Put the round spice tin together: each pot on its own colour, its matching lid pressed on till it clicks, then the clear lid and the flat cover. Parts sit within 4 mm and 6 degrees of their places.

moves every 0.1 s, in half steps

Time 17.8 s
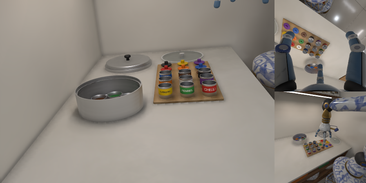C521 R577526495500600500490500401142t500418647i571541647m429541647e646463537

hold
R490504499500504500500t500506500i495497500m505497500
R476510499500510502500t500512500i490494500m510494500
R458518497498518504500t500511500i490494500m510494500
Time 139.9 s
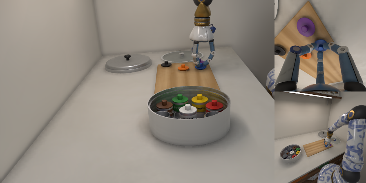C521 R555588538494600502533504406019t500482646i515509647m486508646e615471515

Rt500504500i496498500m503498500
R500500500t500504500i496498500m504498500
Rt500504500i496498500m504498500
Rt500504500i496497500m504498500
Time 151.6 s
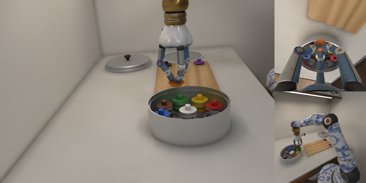C521 R519570447496600496595503470008t500488646i510506646m490507646e590485489

R480500393498472502500
R480500393498474500500
R482500399500476500500
R484500407500478502500
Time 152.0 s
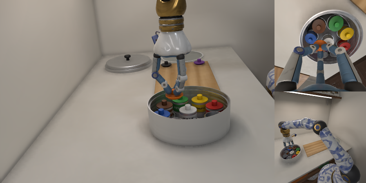C521 R515570425497600495599502489008t500488646i510506646m490507646e581497476

R487500425498484502500
R491500447498488502500t500516492i481488487m519486487
R496500472
hold
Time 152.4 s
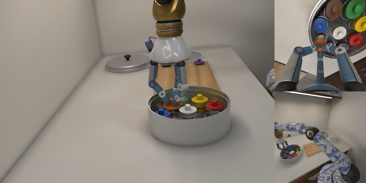C521 R513570413497600494600503499008t500487647i510506646m489506646e579505467

hold
hold
R502524500
R504548502
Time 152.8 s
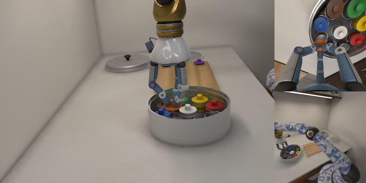C521 R513571413497600494600503498008t500487647i510506646m489506646e579505467

R502550502
R502536500
R500528500
R500524500
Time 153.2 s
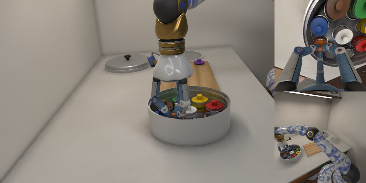C521 R513580413497600494600503498008t500487647i510506646m489506646e578507468

R500522500
R500526500
R500526500
R500522500t500516491i482489488m520488487
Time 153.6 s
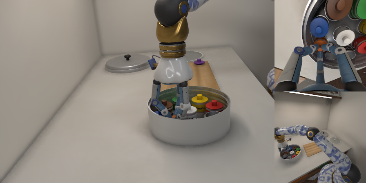C521 R513582413496600493600504498008t500488646i510506646m489506646e577507468

R500504500
R500484498
R500482498
R502486500
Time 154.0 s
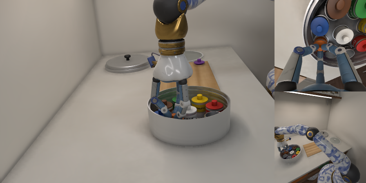C521 R513579412496600494600503498008t500488646i510506646m489506646e578506467

hold
hold
R500506502t500512493i486492491m516491490
R498514502t500504498i495497497m506497497
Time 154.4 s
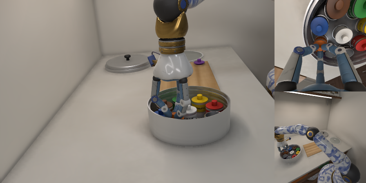C521 R514580413497600494600503498009t500487646i510506646m489507646e578506468

R498512502t500499500i501500500m499500500
Rt500499500i501501500m499500500
R502496502t500498500i501501500m498501500
R500492500t500498500i501501500
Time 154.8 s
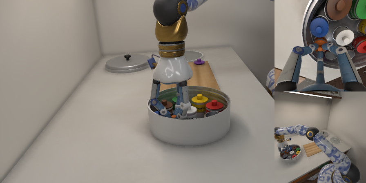C521 R513581413497600494600503498013t500485647i512507646m488508647e578507468

R500484500t500495500i504503500m495503500
R502476502t500493500i507504500m493504500
R505464514500502500500m494503500
R508458531500506498500
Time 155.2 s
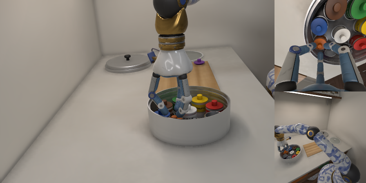C521 R514576414496600494600503498026t500478647i518510646m482511647e579504469

R516470561498512498500
R525484588498520498500
R532492606498524496500
R532498608500526496500
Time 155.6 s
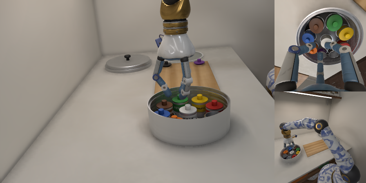C521 R519572430497600493599502485029t500477647i519511646m480512647e584491482

R532500608500528496500
R532500608500528496500
R532500608498528494500
R530500608498530494500
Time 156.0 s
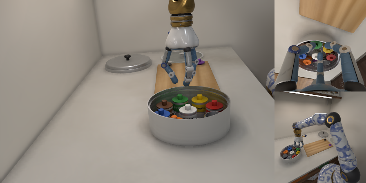C521 R526572453497600492594500465029t500477647i519511646m480512647e594481494

R530502608500530494500
R530504608500530494500
R530508608500530494500
R530510606500530494500
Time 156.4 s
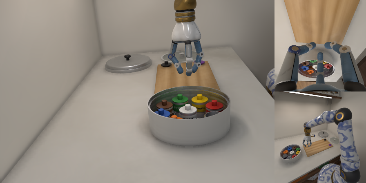C521 R532573476499600492584496445029t500477647i519511646m480512647e603475502

R530512606498532496500
R530512606498532496500
R532512608500530494500
R530510606500530494500
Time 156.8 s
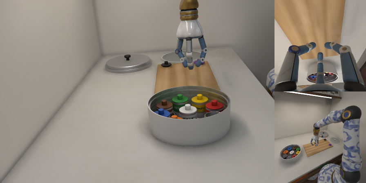C521 R539576498500600491569493428029t500477647i519511646m480512647e610472509

R530512606500530494500
R530512606500528496500
R530512606500528496500
R530510606500528496500
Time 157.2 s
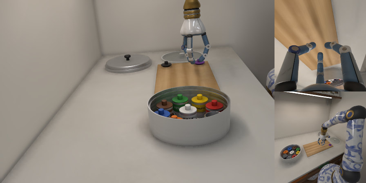C521 R546578521501599490552491415029t500477647i519511646m480512647e613472515

R530512606502528494500
R530512606502526494500
R528512602500524496500
R526510594500522498500
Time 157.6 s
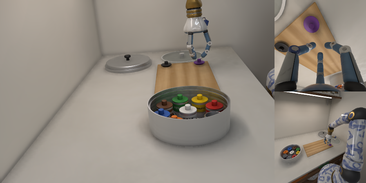C521 R553580543502599489534489407029t500477647i519511646m480512647e614474522

R522508573502518498500
R515504553502512498500
R508502529
hold
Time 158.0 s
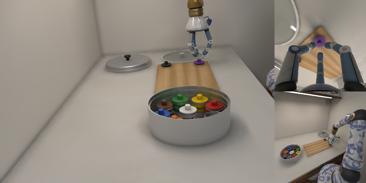C521 R556582555502599489525489404029t500477647i519511646m480512647e614476526

hold
R500500498
hold
hold
R500514498t500505500i496498501m505497500
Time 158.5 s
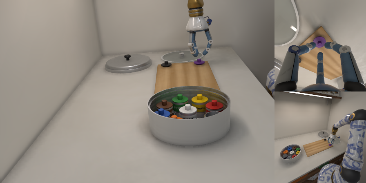C521 R556582555502599490525489404029t500477647i519511646m480512647e614476526

R500528496
R500532496t500506500i496497500m505497500
R500526498t500505500i495497500m505497500
R500516500t500505500i495497500m505497500
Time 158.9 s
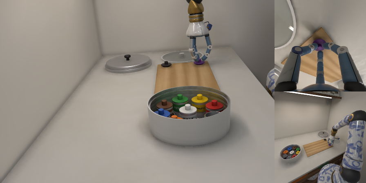C521 R556588554502599490525489404017t500484647i515509647m486508647e612478528

Rt500505500i495497500m505497500
Rt500505500
R500502498500502498500t500501500i497498499m503498499
Rt500506497i489494494m510494494
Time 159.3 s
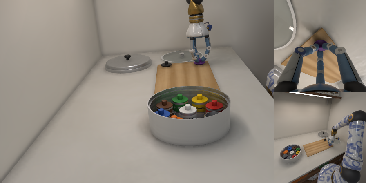C521 R556588554503599490525490404011t500488647i513507648m488507648e612478528

R500500498t500511493i482490488m518489488
R500488494t500516491i478487485m522487485
R499474484
R493470455i479488486m521489486
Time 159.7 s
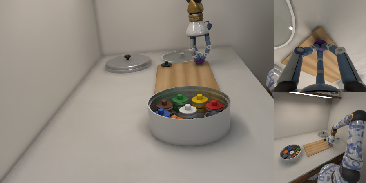C521 R556586553503599490524490404008t500489646i511506647m489506647e613477526

R485474425
R480478403
R480482393500502500500
R481482391
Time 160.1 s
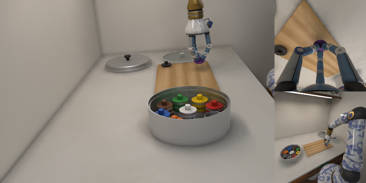C521 R552581534503600490524490403008t500489646i511506647m489506647e614473518

R479482391500502500500
R479482389498502500500
R479482389498502500500
R479482389
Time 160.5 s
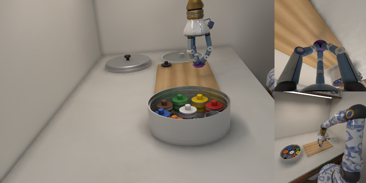C521 R547577510502600490522490403008t500489646i511506647m489506647e614471509

R479482391498502500500
R479484391
R479484389500502500500
R479482389500502500500
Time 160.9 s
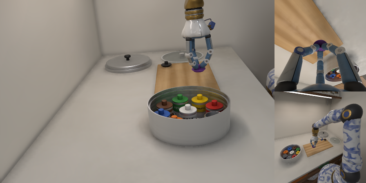C521 R542574487503600491521490403008t500489646i511506647m489506647e611471502

R479484391498502500500
R479486391498502500500
R479488391
R481492389500502500500
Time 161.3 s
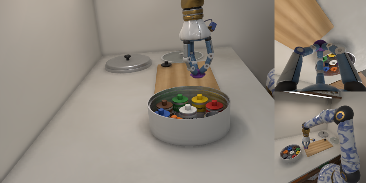C521 R537571463503600491519490402008t500489646i511506647m489506647e605474495

R479496389
R479498387498502502500
R479500387498502502500
R479500387498502502500
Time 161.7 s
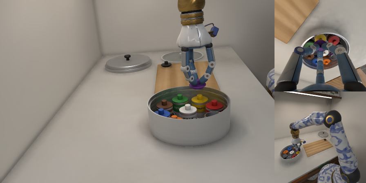C521 R532570440503600491518490402008t500489646i511506647m489506647e596480485

R479500389498502502500
R478498394
R480500403500502502500
R485500421
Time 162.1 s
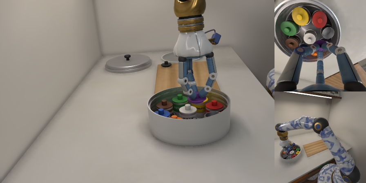C521 R528570419502600490517490402008t500489646i511506647m489506647e588490472

R489500443
R494500472
R498500492498500500500
R500498500
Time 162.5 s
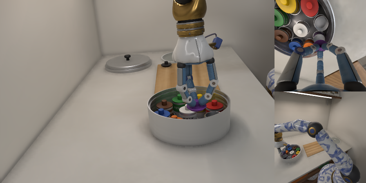C521 R526570409502600491516490402008t500489646i511506647m489506647e586495467

hold
R500504500
R500524500
R500542500
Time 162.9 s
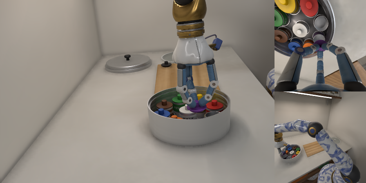C521 R526572409502599490516490402008t500489646i511506647m489506647e586495467

R500544500t500515491m521490487
R500536502
R500528502
R500524500
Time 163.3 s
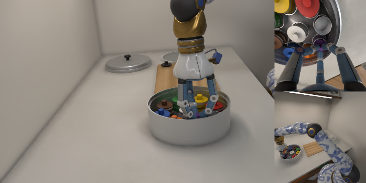C521 R526580409502599490516490402008t500489646i511506647m490506647e584497467

R500522500
R500524500
R500526498
R500520498t500514493m520488486
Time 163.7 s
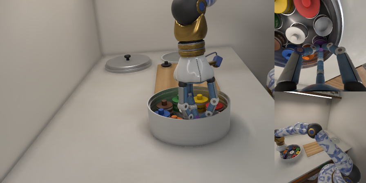C521 R526581409502599490516490402008t500490645i512507647m490507646e584497467

R498502498
R498484498
R498480498
hold
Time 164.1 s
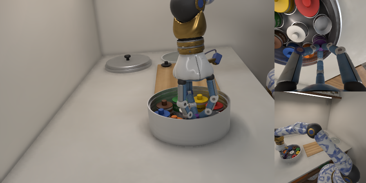C521 R526579409502599490516490402008t500489646i512506647m490506646e585497467

hold
hold
R502508502t500512494i484491491m516491491
R502514502t500504498i494497497m506497497
